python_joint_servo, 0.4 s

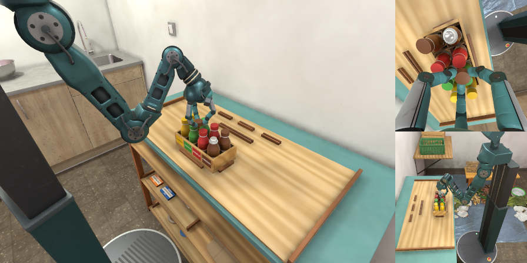R joints 27 16 132 -25 -111 -159, 376 -202 174, 2 -1 -100, -42 91 -2, 25, tips 0 -18 152, 20 12 152, -18 11 152. Torso joints 784. Base. Camera -151 -586 577, 66 49 -57, 58 -82 -4
arm.servo_j([0.480, 0.273, 2.312, -0.433, -1.940, -2.771])
arm.gripper.move(0.025)
arm.move_thumb(0.000, -0.018, 0.152)
arm.move_index(0.020, 0.012, 0.152)
arm.move_middle(-0.018, 0.011, 0.152)
torso.move(0.784)
base.move(0.000, 0.000, 0.000)

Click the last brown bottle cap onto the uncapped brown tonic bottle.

arm.servo_j([0.686, 0.328, 2.197, -0.353, -1.882, -2.834])
arm.gripper.move(0.011)
arm.move_thumb(0.000, -0.005, 0.145)
arm.move_index(-0.002, 0.002, 0.140)
arm.move_middle(0.003, 0.002, 0.140)
base.move(0.000, 0.000, -0.001)
